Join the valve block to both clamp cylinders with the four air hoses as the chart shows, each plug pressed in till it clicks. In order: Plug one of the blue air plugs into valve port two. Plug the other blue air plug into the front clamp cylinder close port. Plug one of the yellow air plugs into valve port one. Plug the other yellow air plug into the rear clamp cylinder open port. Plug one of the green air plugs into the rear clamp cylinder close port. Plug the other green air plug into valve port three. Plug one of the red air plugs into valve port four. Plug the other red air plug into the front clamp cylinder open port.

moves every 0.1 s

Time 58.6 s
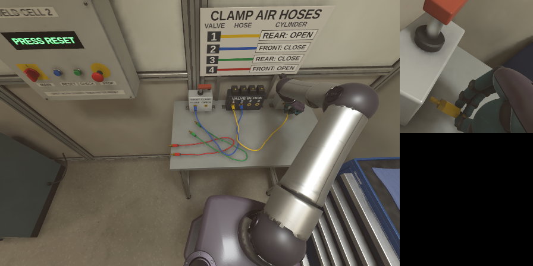C558 R620678397500600509600500502005t515534624i525557626m507552625r490543556l478541551e588576316

R499499507
R499499507
R499499507
R499498508
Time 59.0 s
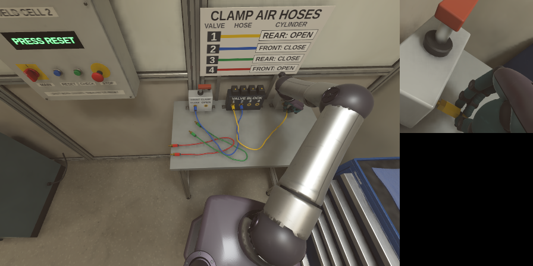C558 R620678399499600508600500502005t515534624i525557625m507552625r490543556l478541551e588578317

R499498510
R498497513
R498497515
R497497517
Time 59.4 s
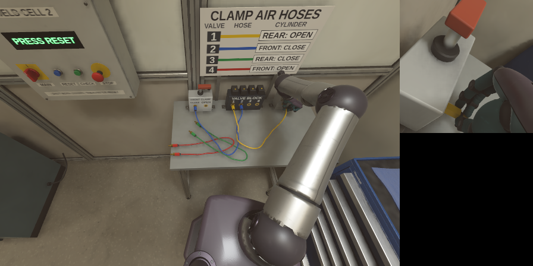C558 R620678402500600508600500502005t514534624i524556625m507551625r490543556l478541551e587580319

R497497519
R497498518
R496497516
R496498512
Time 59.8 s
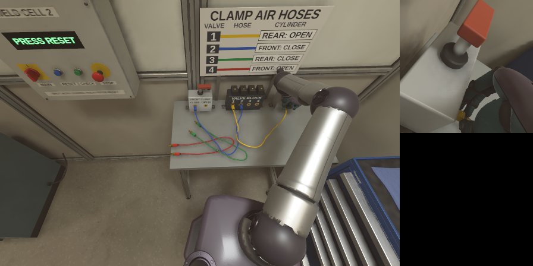C558 R619677406500600507600500502005t506533624i524555625m507552625r490543556l478541551e586583322

R496498506
R497498501
R498498497
R498499494
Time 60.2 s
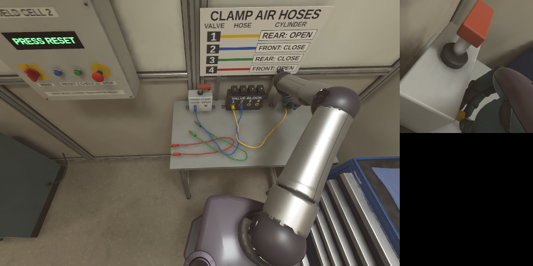C558 R619677405500600508600500502005t507534624i524555625m507552625r490543556l478541551e586582321

R498499494
R498499495501500500500
hold
hold
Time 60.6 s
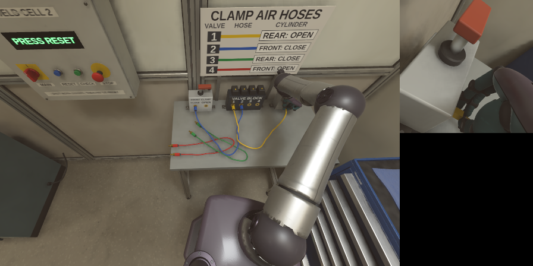C558 R619677403500600509600500502005t509534624i525556625m507553625r490543556l478541551e587580319

hold
hold
R500499499t507517495i497492497m499494496r500500501
R500499500t506507498i499499499m499502498r500499504l500499501
Rt505497500i500507500m500510500r500498509l501498506
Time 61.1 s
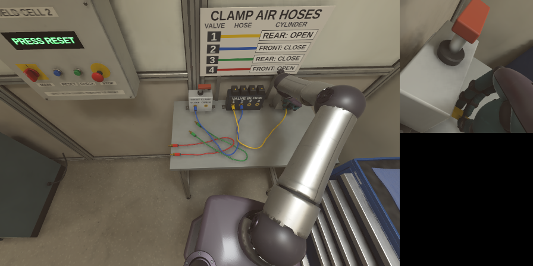C558 R619677403500600509600500502005t510534624i524556625m507553625r490542557l478541551e587580319

R500496500t505493500i501510500m500513500r500499506l500498505
R500487498t505492500i500510500m500512501
R499475493t504493500i499506500m499506500r500500502l500500502
R491464482502503500500t501497500i499501500r500499503
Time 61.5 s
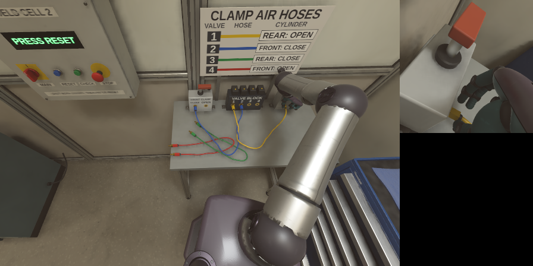C558 R619674403500600509600500502025t516527624i524567625m507566625r490541563l478539557e587578318

R480460471505506500500t500500501l501500502
R463468459508511500500e481450475
R449481451511516500500t499502500l500500502
R439492446513519500500t499501500
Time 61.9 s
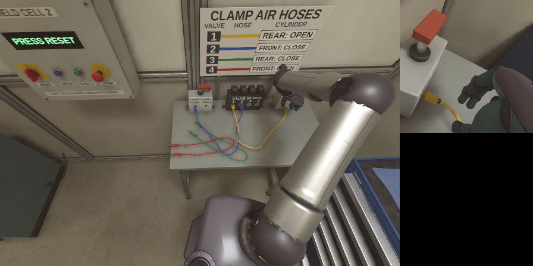C558 R610664393501599517600500492025t516527625i524566625m506567625r490540566l479539559e582563310

R436498443513520500500l500500501
R436502443512520501500
R436504443510520503500
R436507443509520504500
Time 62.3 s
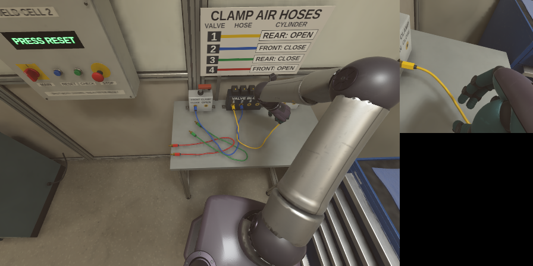C558 R590663375506595530596504471024t515527625i524566625m506567625r490540566l478539560e572552304

R435509444507519505500
R435512444505518507500
R436514445504518508500
R437515445503518509500
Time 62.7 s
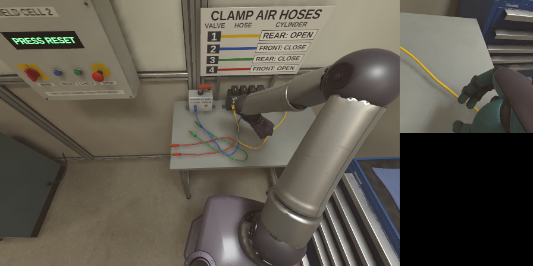C558 R569667358506593536587513452024t515527625i524566625m506567625r490540566l478539560e565547302

R438516446503517509500
R440516448502516509500
R445515453501515509500
R456513461500512508500
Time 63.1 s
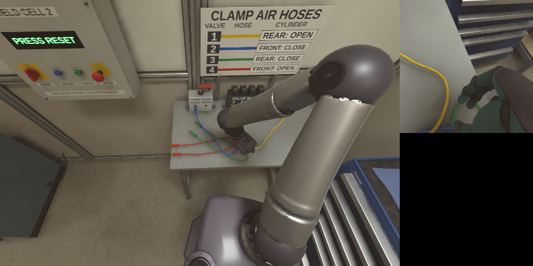C558 R550672341504592538575522438024t515527625i524566625m506567625r490540566l478539560e559546302

R467510471500509506500
R481506482500505504500
R490503491
R497501496
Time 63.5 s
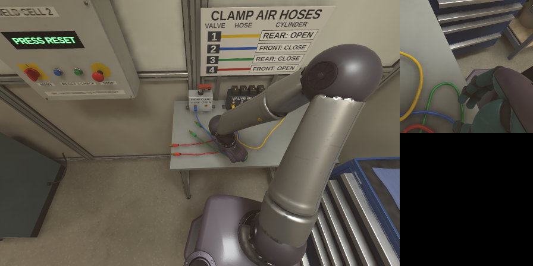C558 R542674334503592538569526432024t515527625i524566625m506567625r490540566l478539560e557547303

hold
hold
hold
R501502502496499500500
R502504505492499500500
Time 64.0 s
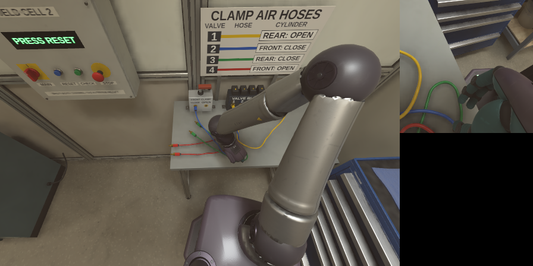C558 R541675334502593536569525432024t515527625i524566625m506567625r490540566l478539560e557547304

R504508509486498500500
R505510512482497500500
R506513514479497500500
R505515515479496500500
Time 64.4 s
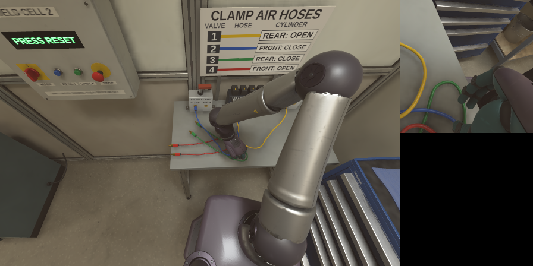C558 R542678337502599517571510431024t515527625i524566625m506567625r490540566l478539560e560554311

R504519512482497500500
R503522508487498500500
R502523504493499500500
R502521501497499500500
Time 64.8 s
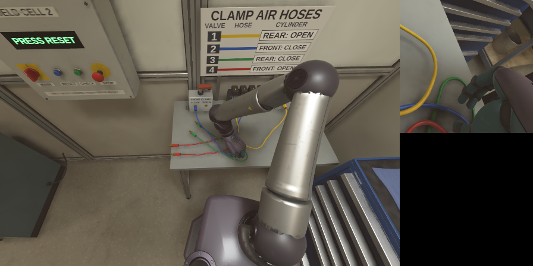C558 R543685340502600503573501431024t515527625i524566625m506567625r490540566l478539560e561564320

R501514500
R501508499
hold
hold
R501501499
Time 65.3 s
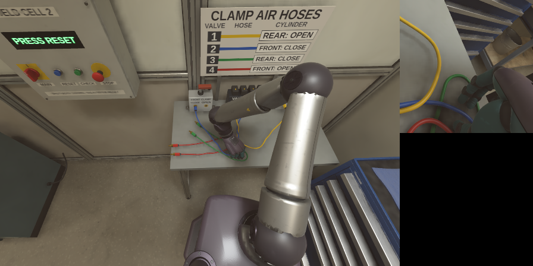C558 R543688340502600502573500432024t515527624i524566625m506567625r490540566l478539560e561567322

hold
Rt500505500i500496500m500496500
R501501498
Rt500505500i500496500
Rt500506499i500496500m500496500
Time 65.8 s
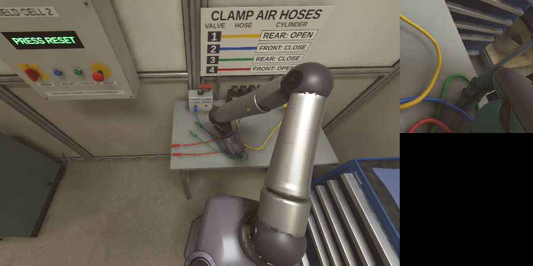C558 R543688340502600502573500432019t515529625i524562625m506563625r490540566l478539560e561567322

R501501499t500507499i500496500m500496500
Ri500495500m500496500
R501501499t500505500i500495500m500496500
Rt500504500i500495500m500496500
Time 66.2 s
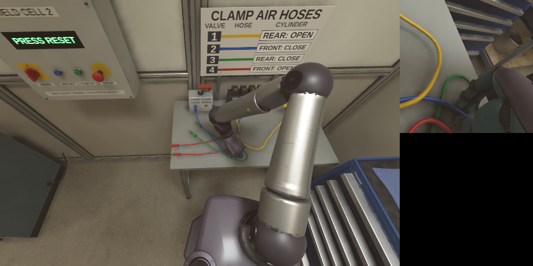C558 R543688340502600502573500432008t515535625i524557626m506558625r490540566l478539560e561567322

Rt500504500i500495500m500496500
Rt500506500i500494500m500496501
Ri500494499m500496500
Rt500508499i500493498m500495500
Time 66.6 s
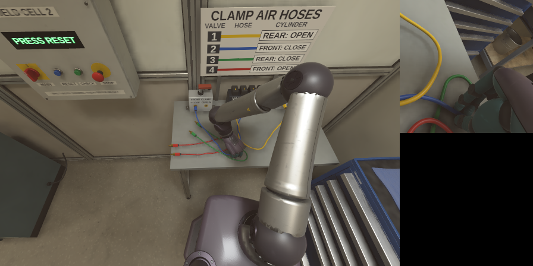C558 R543688340502600502573500432002t515536626i525553626m506553626r490540566l478539560e561567322

R502498499500501500500t500510499m500494500
R504492500500502500500t500505498i499497499
R509484503500506500500t500509497i498496499m500497498
R516476507500510500500t501516495i497492498m500494496r500500498l500500499
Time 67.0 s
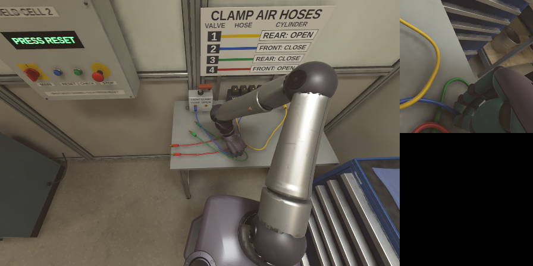C558 R545685341502600502571500429002t515536626i525553626m506552626r490540566l478539560e562565320

R523476511500515500500t502523492i496489496m499492495r500500497l501500497
R528481515500518500500t502525491i496488495m499490494
R531488518500519500500m499490495r500500497l501501497
R531493520500520500500r500500497l501500498
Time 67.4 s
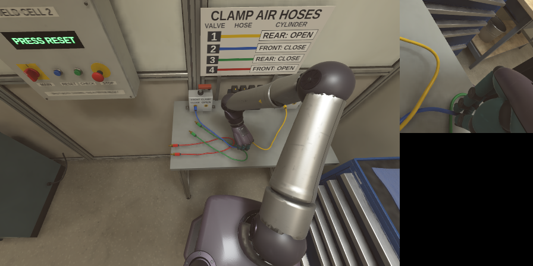C558 R553679346502600501556500417000t515536626i525550626m506552626r490540562l479540556e567563318

R531496522500520500500l500500498
R530499525500520500500r500500497l500500498
R529504529500520500500l500500498
R527511532500519500500r500501497l500501498
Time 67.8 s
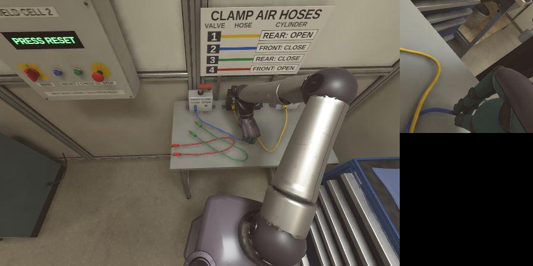C558 R561679353502600501538500407000t515536626i525549625m506552626r490540560l479540554e573568319

R522517530500516500500l500501498
R515522523501510500500m499490495l500501498
R509521513r499501498
Rl500501499
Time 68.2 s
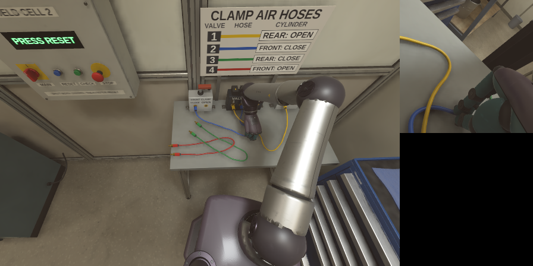C558 R567686362502600500524500403000t515536626i524547624m506551626r490541557l478541552e575577323

hold
R501501500r500502499
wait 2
Rt502522492i498496498m500492495r500500501
R501498499t501510496i500507502m500501498r500498503l501499503
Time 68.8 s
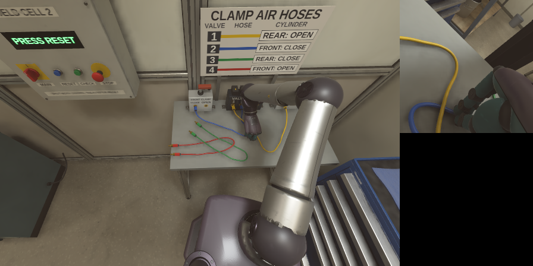C558 R567687362502600501524500403000t515536626i524547625m506551626r490543556l478542551e575578324

Rt501496498i501515501m500511499r500499505l501498507
Rt500491499i500517501m500514500r500498506l500498505
R500498499t500487500i500517499m500513500
R500495499t500492500i500512499m500507500r500500502l500500502
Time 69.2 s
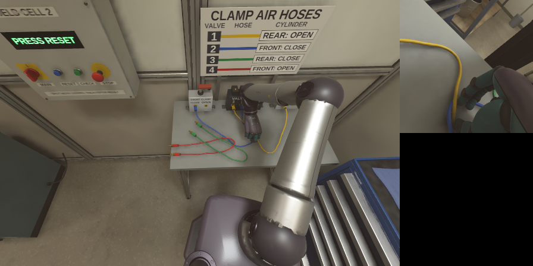C558 R567687362502600501524500403018t515530624i524562625m506565625r490541562l478540557e575578324

R500486499i500508499m500502500r500500502
R499475499500499500500i500501500r500500502
R494464500502494499500i500498500r500500502l500500501e490474489
R486459500504487497500i500497501r500500502
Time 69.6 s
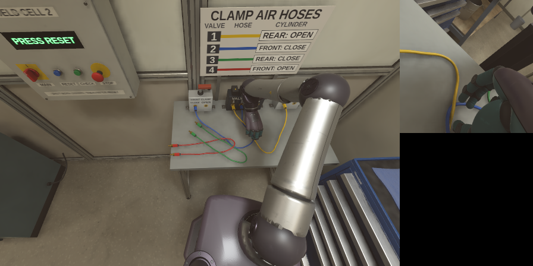C558 R566678362503600502528501404025t515527624i524567625m506567625r490541565l478540559e574574322

R477464500507477496500
R469473500510470495500l501499501
R466481501511466494500
R463485501512464494500
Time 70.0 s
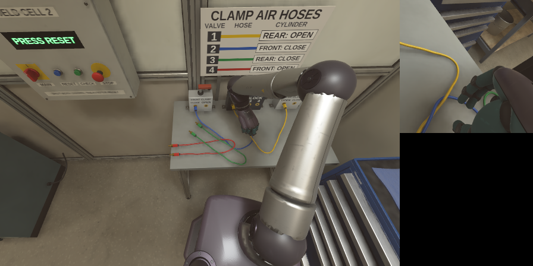C558 R559670363506599512553507415024t515527624i524566626m506567625r490541566l479539560e567562317

R463487502511463493500
R463489502511462493500
R462492502510462493500
R462495502509462493500
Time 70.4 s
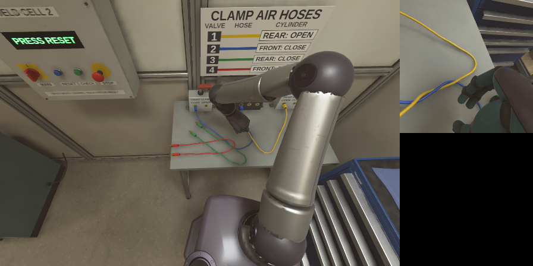C558 R545667365504596528586511451024t515527624i524566626m506567625r490541566l479539560e558555313

R462498502508463492500
R462501502508463492500
R462504502507462492500
R461506502506462491500
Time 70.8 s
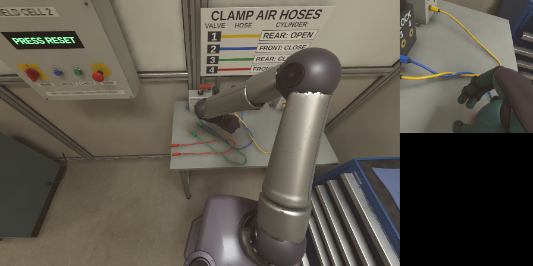C558 R534667366500593536599506486024t515527624i524566626m506567625r490541566l479539560e550552311

R461508502506462491500
R460510503506462490500
R461512503505462490500
R461513503505463489500
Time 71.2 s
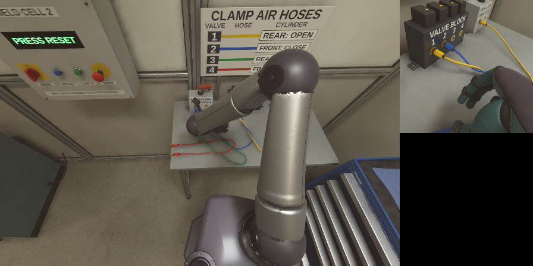C558 R519670368493591540594493534024t515527624i524566626m506567625r490541566l479539560e543554312

R463513503504465490500
R465513503504468490500
R472511502503474492500
R479508501502480494500
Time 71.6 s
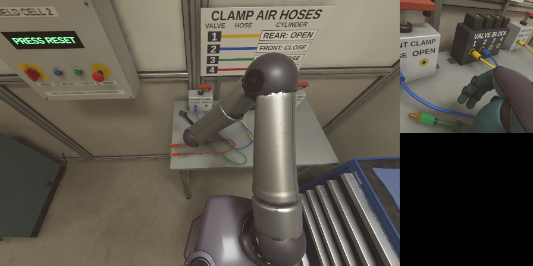C558 R509674369489591541578482560024t515527624i524566626m506567625r490541566l479539560e536557315

R488504500501488497500
hold
hold
hold
hold
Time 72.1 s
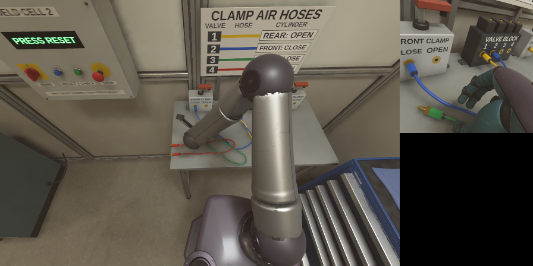C558 R506676369487591540570480568024t515527624i524566626m506567625r490541566l479539560e535558315

R499499500497500499500
R496500502492500498500
R493500505487500496500
R491500506482499495500
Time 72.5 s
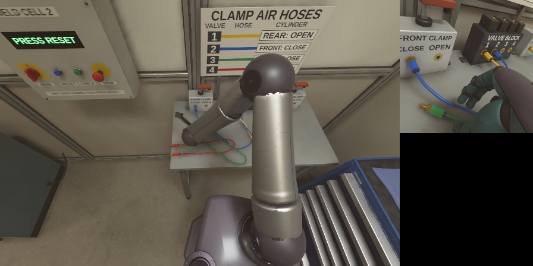C558 R505676370488593536570482569024t515527624i524566626m506567625r490541566l479539560e535558315

R489501507479499494500
R488502508478499494500
R488506506480499495500
R490510505483499496500
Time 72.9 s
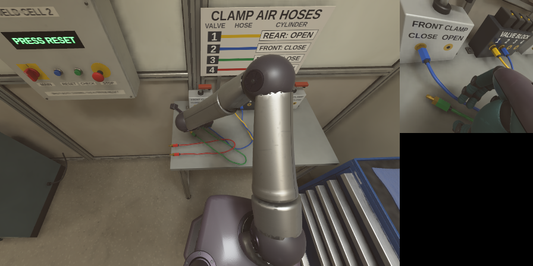C558 R501677372496599511569495572024t515527624i524566626m506567625r490541566l479539560e536560317

R494515502
R499518502
R504515504
R509509508
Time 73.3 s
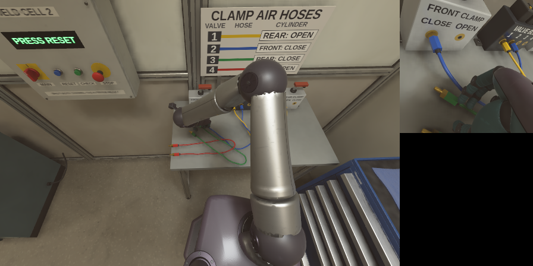C558 R500683372498600502568500573024t515527624i524566626m506567625r490541566l479539560e536565321

R512506511500500500500
R513507511
R510511508
R507512505
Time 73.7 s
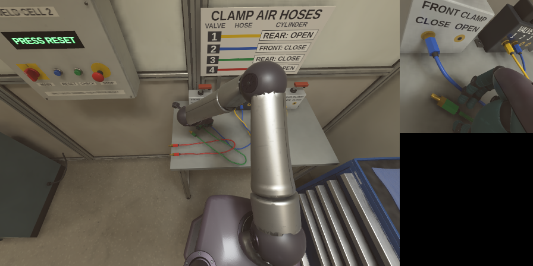C558 R503685376498600502568500573024t515527624i524566625m506567625r490541566l479539560e537567322

R504511502i500501500
R503508501
hold
hold
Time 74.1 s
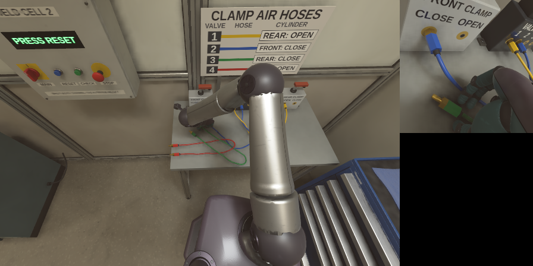C558 R504688377498600502568500573024t515527624i524565625m506566625r490541566l479539560e537569324

Ri500502500
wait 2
Rt500504500i500496500m500496500
hold
Ri500496500m500496500
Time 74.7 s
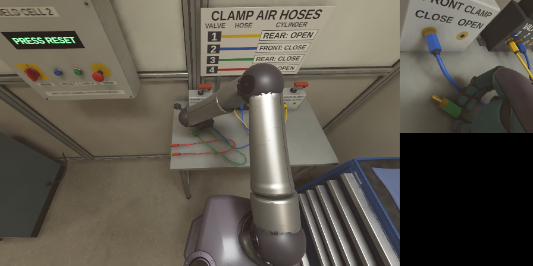C558 R504688377498600502568500573022t515528624i524564625m506565625r490541566l479539560e537569324

Rt500504500i500496500m500496500
Rt500504500m500496500
Rt500505500i500497500m500496500
Rt500505500i500497500m500496500
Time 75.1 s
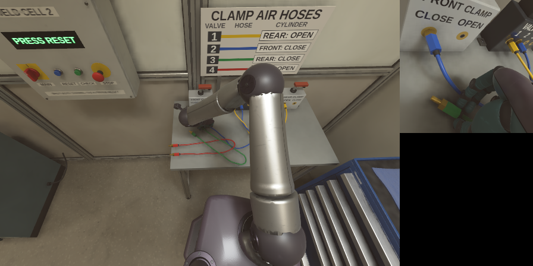C558 R504688377498600502568500573013t515530625i524558625m506559625r490541566l479539560e537569324

Rt500506500i500498501m500495501
Rt500501499i500502500m500495500
Rt500501499m500495500
Rm500494499
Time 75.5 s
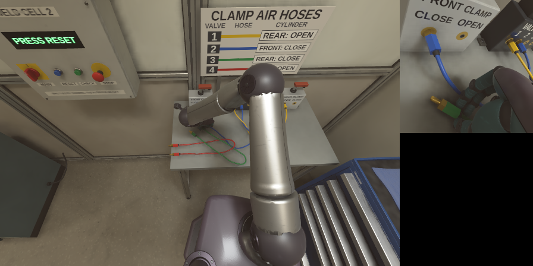C558 R504688377498600502568500573010t515531625i524558625m506554625r490541566l479539560e537569324

R500500498m500495500
R498495496m500495500
R496487493t500506499i500499500m500499499
R492474489502500502500t501513497i499496499m499496497r500500498l500501498
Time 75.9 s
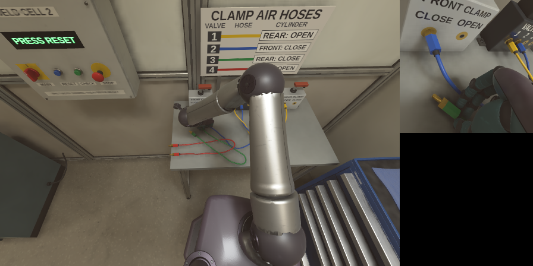C558 R504687376498600502568500573008t515531625i524558625m507549626r490541566l479539560e537568323

R491461487504500504500t502519494i499493498m499493495r500500497l501500497
R494450489507500508500t502516495m499493496l501500497
R502445492511501510500t501510497i500497499m499495497r500500497l501500497
R522447497513504509500t501508498i500498500m499495498r500500497
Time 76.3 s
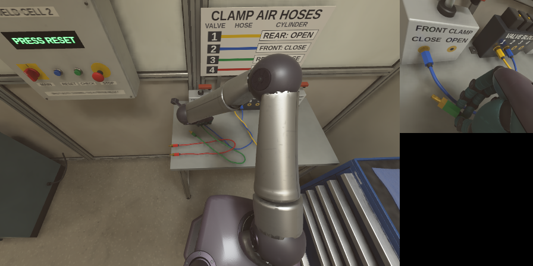C558 R502673373491599509568500573005t515533624i524557625m506551625r490540563l479539556e540557315

R542453500513507506500l500500498
R559463503511510502500r500500497l500500498
R568471505509512499500t501509498l500500498
R572477506508513497500i499497499r500501497l500501498
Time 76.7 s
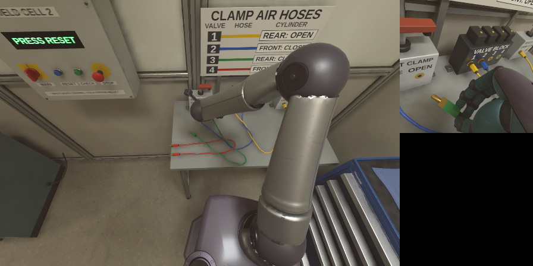C558 R517660375488597523575494566006t515533624i524557625m506551626r490540559l479539554e548546304

R574480506507513497500
R575483506506513497500l500501499
R576486506506513497500r499501499l500501499
R577491506505513498500
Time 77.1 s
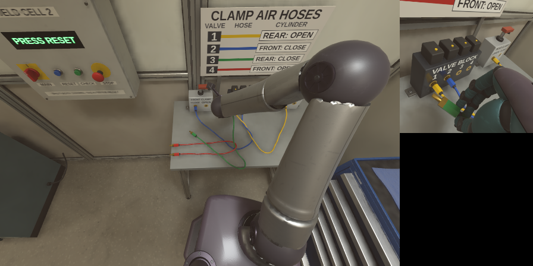C558 R538654378494595530582488555005t515534625i523557625m506551626r490541558l479540552e553542298

R577496507505513499500r499501499
R578501507504513500500r500501499
R578505507504513501500
R577510507503512502500
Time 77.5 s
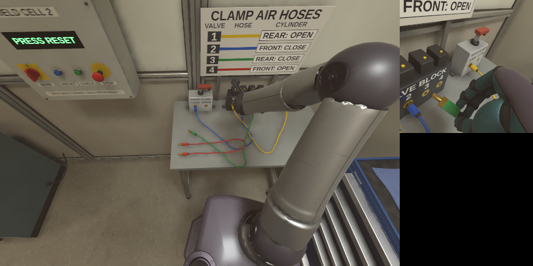C558 R566654382500593536590484540005t515534625i523557625m506551626r490542557l478541552e559542297

R577513507502512503500m500494498
R576516507502512503500
R576518507501512504500t501511497i500496499m499494497
R575521507501511504500m499494497
